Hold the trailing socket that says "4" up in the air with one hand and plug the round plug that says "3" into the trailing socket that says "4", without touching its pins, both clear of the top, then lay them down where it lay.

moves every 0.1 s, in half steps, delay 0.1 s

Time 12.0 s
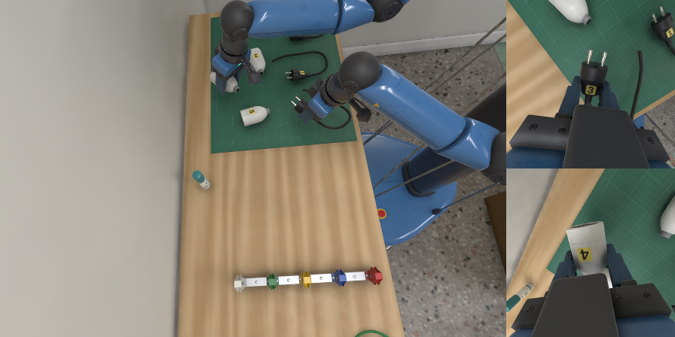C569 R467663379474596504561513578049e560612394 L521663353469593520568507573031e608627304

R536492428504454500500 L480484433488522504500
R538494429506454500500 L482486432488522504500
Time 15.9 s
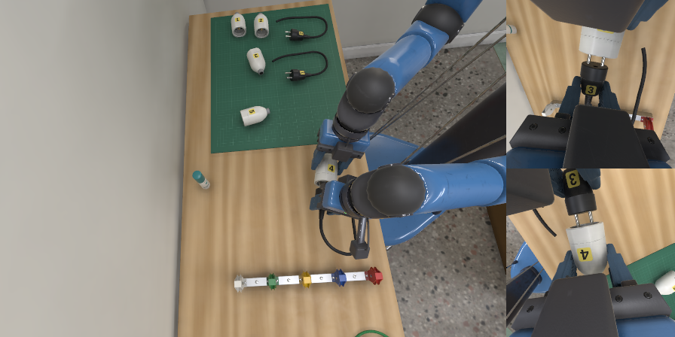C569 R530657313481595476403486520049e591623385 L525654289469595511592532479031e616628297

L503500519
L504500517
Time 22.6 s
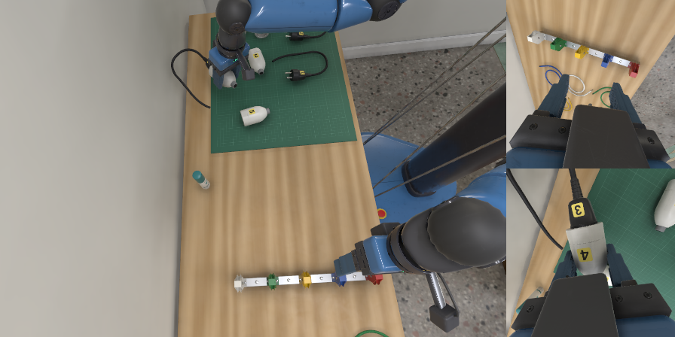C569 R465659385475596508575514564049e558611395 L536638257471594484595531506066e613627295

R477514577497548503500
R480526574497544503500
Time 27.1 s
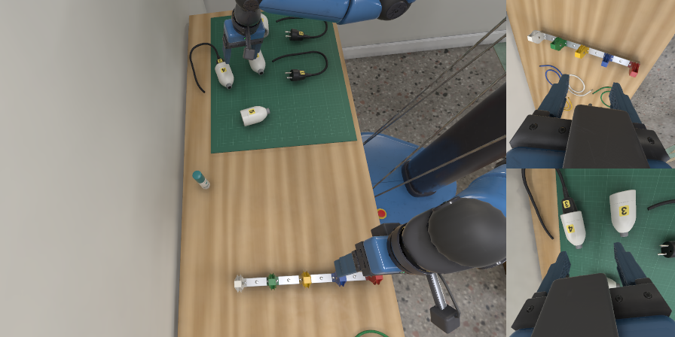C569 R475658402477596514594518530072e567617401 L536638256471594484595531506066e613627295

hold
hold
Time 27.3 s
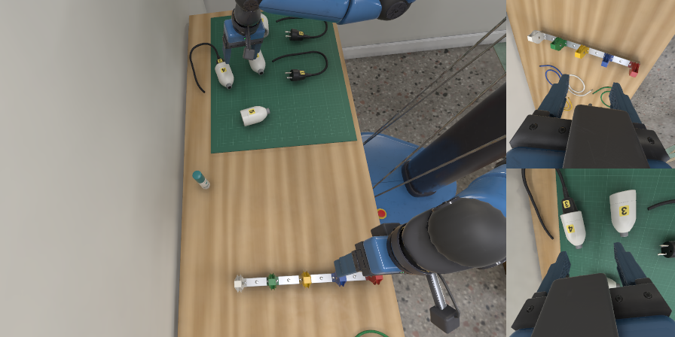C569 R475658402477596514594518530072e567617401 L536638256471594484595531506066e613627295

hold
hold
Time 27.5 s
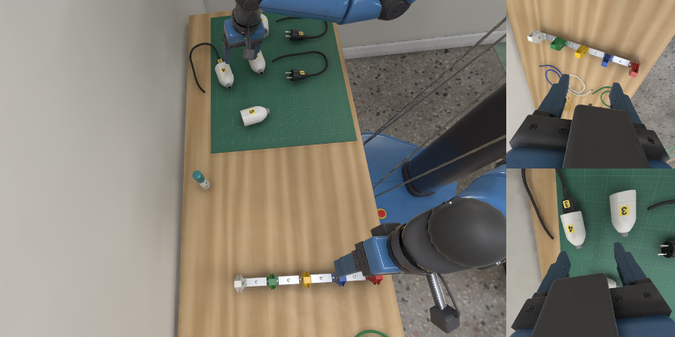C569 R475658402477596514594518530072e567617401 L536638256471594484595531506066e613627295

hold
hold
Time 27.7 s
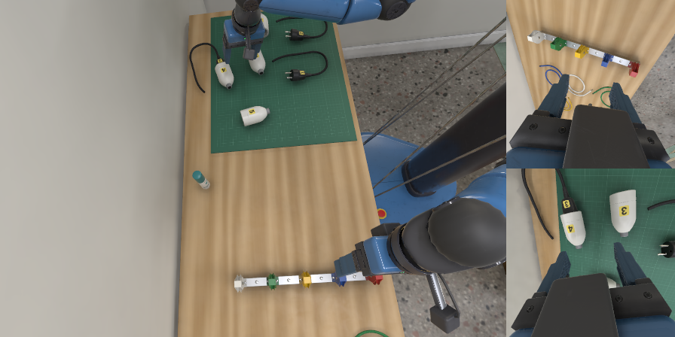C569 R475658402477596514594518530072e567617401 L536638256471594484595531506066e613627295

done
